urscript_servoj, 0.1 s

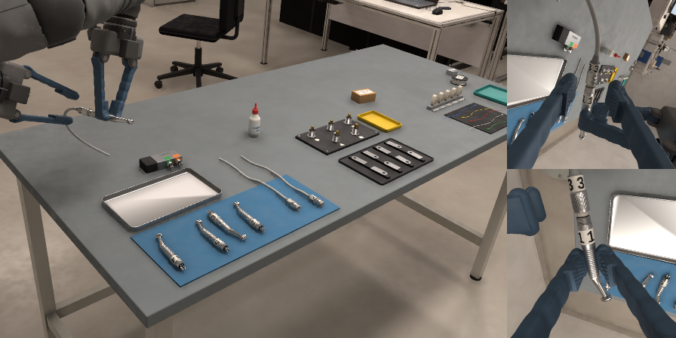R joints 106 17 -111 64 -110 130 -102, 568 -155 212, -33 -17 -93, 93 11 -35, 12. L joints 129 -17 -124 113 -144 93 -147, 509 -96 222, 86 8 -50, 48 19 86, 34. Camera 44 -1035 678, 64 58 -50, 70 -71 7
servoj([1.8415, 0.2887, -1.9404, 1.1155, -1.9221, 2.2665, -1.7724]) # right
rq_move(230) # right
servoj([2.2488, -0.2985, -2.1601, 1.9674, -2.5196, 1.6190, -2.5732]) # left
rq_move(184) # left

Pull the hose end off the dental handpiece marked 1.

servoj([1.8416, 0.2886, -1.9405, 1.1146, -1.9218, 2.2668, -1.7734]) # right
rq_move(255) # right
servoj([2.2156, -0.2938, -2.1991, 1.9280, -2.5392, 1.5844, -2.5739]) # left
